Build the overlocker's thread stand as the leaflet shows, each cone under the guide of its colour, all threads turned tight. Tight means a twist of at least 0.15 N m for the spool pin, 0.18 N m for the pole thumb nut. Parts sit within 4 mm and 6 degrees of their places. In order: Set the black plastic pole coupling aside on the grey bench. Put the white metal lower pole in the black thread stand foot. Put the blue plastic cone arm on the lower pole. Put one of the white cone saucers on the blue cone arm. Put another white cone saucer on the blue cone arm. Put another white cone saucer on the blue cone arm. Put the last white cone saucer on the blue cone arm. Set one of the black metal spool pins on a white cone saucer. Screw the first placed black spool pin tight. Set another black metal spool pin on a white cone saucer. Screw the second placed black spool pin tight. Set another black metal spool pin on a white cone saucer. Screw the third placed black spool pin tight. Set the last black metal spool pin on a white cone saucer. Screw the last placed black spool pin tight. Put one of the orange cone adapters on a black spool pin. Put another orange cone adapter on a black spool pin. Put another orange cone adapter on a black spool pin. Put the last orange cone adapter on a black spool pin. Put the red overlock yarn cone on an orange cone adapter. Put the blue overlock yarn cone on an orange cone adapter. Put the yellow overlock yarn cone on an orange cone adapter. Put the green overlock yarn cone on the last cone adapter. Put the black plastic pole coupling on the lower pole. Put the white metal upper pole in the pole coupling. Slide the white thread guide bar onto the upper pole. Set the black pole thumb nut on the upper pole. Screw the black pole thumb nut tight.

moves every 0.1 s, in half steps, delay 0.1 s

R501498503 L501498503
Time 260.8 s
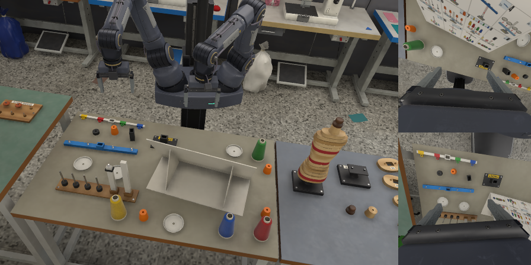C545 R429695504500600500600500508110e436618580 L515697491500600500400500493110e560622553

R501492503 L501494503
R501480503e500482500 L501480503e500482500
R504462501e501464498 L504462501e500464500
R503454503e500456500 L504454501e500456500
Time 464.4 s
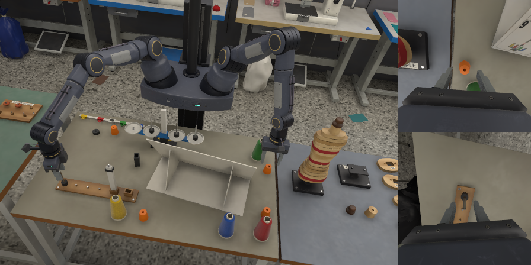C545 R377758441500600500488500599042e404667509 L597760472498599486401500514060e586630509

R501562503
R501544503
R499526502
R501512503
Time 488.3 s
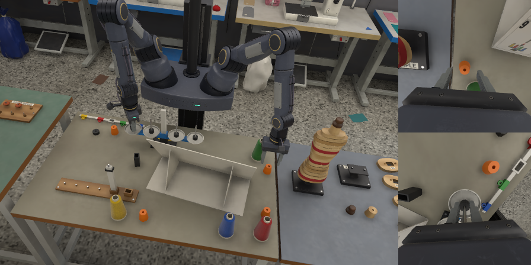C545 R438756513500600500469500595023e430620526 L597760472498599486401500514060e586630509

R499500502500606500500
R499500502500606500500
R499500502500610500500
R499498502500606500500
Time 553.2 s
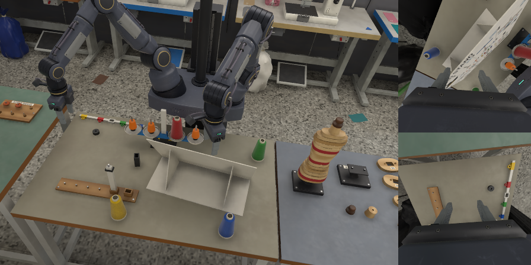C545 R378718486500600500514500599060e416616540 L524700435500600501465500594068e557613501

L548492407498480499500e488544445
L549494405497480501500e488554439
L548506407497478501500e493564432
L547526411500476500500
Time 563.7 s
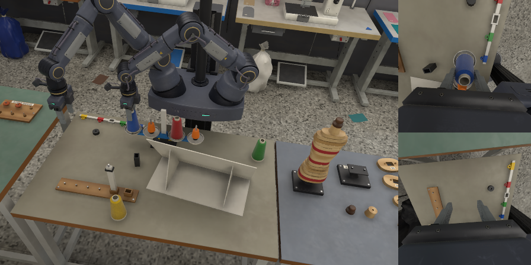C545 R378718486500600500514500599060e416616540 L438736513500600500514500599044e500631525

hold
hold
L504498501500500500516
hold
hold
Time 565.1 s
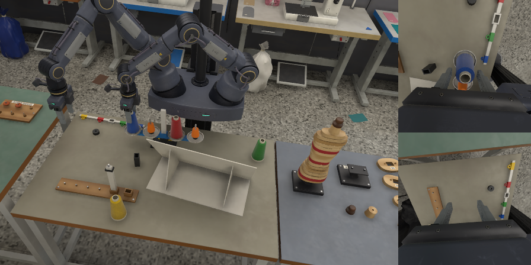C545 R378718486500600500514500599060e416616540 L438737512501600500514500599060e500632525

R522498477500508500500 L501464503
R540498454500514500500 L501436503
R557500434500520500500 L502410501
R566500423500524500500 L508398501
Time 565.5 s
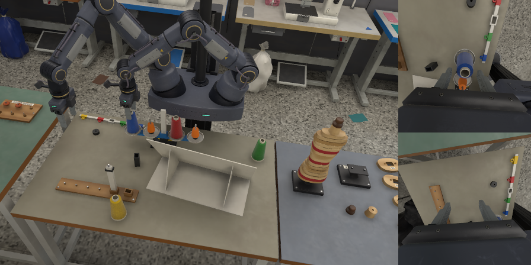C545 R382718480500600500520500598068e417617537 L438730512500600500514500599060e503628525

R565498418499524502500 L519404501500498500508
R568498417499524502500 L542430498500488500500
R570498416500524500500 L569462494500476500500
R567500419500524500500 L588496490500468500500e557458514
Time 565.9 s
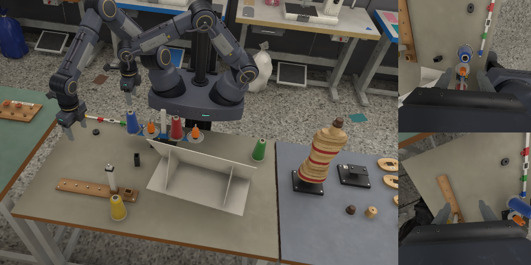C545 R397718462500600500538500593068e420619526 L442710512500600500510500600060e513619527

R567500419498526499500 L600514488500464500500
R569498416498526499500 L608522490500462500500
R568498417500524500500 L608522488500462500500
R570500416500524500500 L608524488501464498500
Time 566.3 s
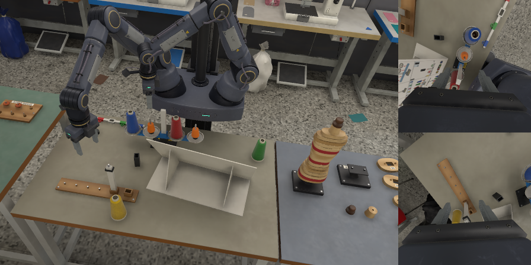C545 R411719444500600500555500584068e425624512 L463712509500600500484500599068e526610529

R568500417498526499500 L607524487501464498500
R564504420497526501500 L604522488498464499500
R567510419499526502500 L608522488498464499500
R563530424500524500500 L608522488500464500500
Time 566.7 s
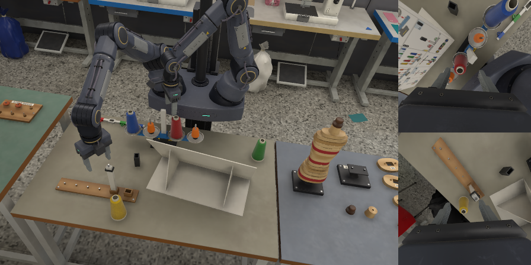C545 R426719425500600500570500572068e434633498 L486717506500600500457500590068e538605530

R551554437498522499500 L604522488500464500500
R536574459 L601522489501464498500e541492506
R522582477 L606524489501464498500
R508566490 L606522489498464499500
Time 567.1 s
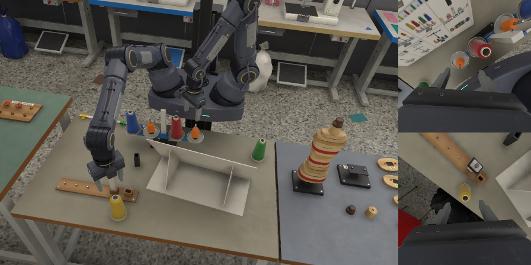C545 R437730411500600501580500560068e442647486 L509722503500600500434499575068e550602531

R503542499 L604522488498464499500
R501520503500502500500 L606524489501462498500
L607524487501462498500
L607522487498464499500
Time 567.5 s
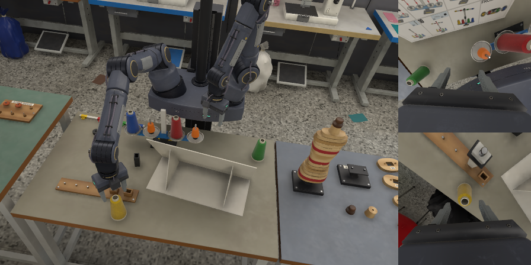C545 R438741410500600500580500560068e443654483 L532728501500600501415499553068e559601529

L607522487498464499500
L607522487499464497500
L605522486499464497500
L605522486499464497500
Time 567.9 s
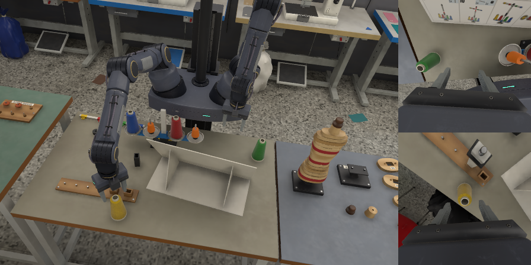C545 R438741410500600500580500560068e442654483 L555733498499600500404499528068e568602526

L607524485499464497500
L601522485498466499500
L596520487500468500500
L573516491501476498500
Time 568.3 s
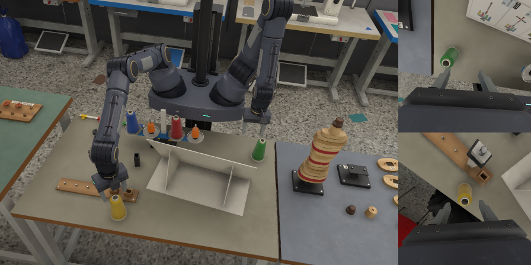C545 R438741410500600500580500560068e442654483 L578738495499600500400499501068e577605520

R499498502 L545510495501486498500
L520504497499494497500
hold
hold
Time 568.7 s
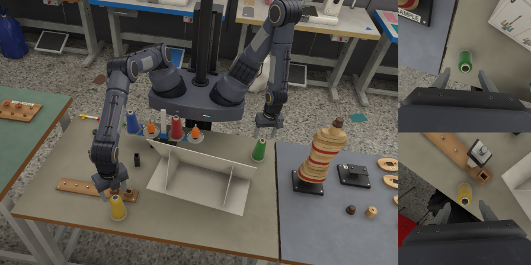C545 R438741410500600500580500560068e442654483 L589741493500600500401500488068e582607516

L500498500500500500500
hold
hold
hold
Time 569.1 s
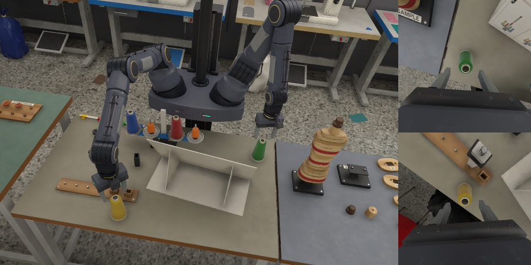C545 R438741410500600500580500560068e442654483 L589741493500600500401500488068e582607516

hold
L497500501
L497500503
hold
L499498502
hold
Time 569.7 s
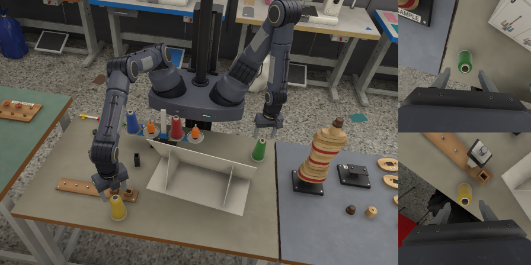C545 R438741410500600500580500560068e442654483 L589741493500600500401500488068e582607516

hold
R499512502
R501528503
R501546503
R499554502
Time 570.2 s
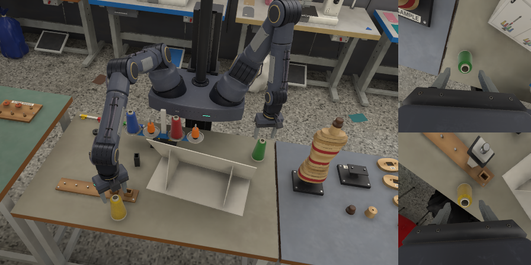C545 R439744410500600500580500560068e443655482 L589741493500600500401500488068e582607516

R499546502
R500530504
R501512503
R499502502
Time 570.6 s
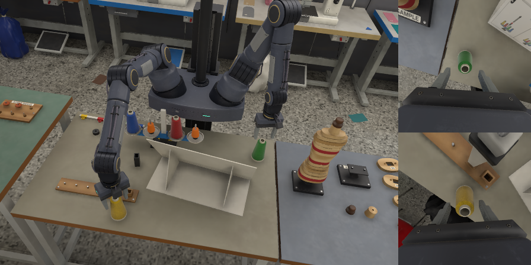C545 R439754410500600501580500560068e442661480 L589741493500600500401500488068e582607516

hold
R501498503500500500460
R501498503500500500460
R501498503500498500460
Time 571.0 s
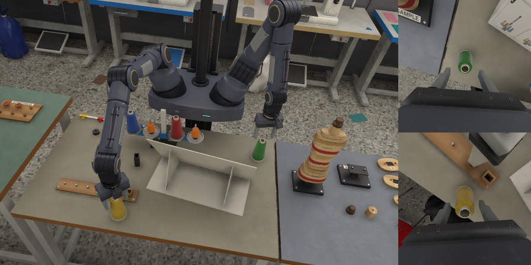C545 R439754410500600501580500560068e442661480 L589741493500600500401500488068e582607516

hold
R499498502500500500461
hold
hold
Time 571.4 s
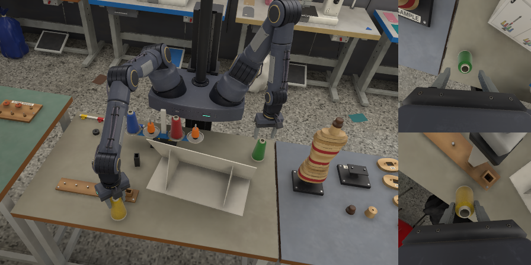C545 R439754410500600501580499560044e442661480 L589741493500600500401500488068e582607516

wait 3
R499484502
R499464502
R501434503
R501408503
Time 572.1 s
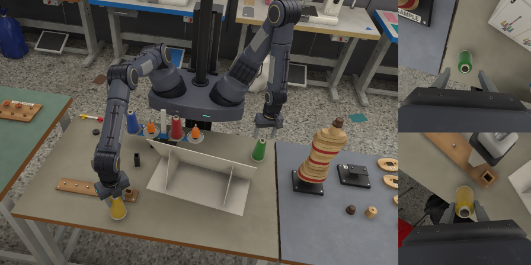C545 R438751410500600501580500560044e442659481 L589741493500600500401500488068e582607516

R499394502
R499392502
R502390501
R499388502
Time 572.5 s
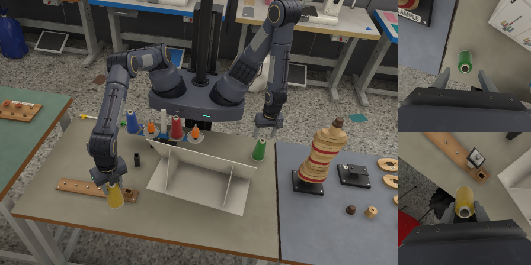C545 R439730410500600501580500560044e443649485 L589741493500600500401500488068e582607516

R499390502
R501392503
R503392508
R510396517
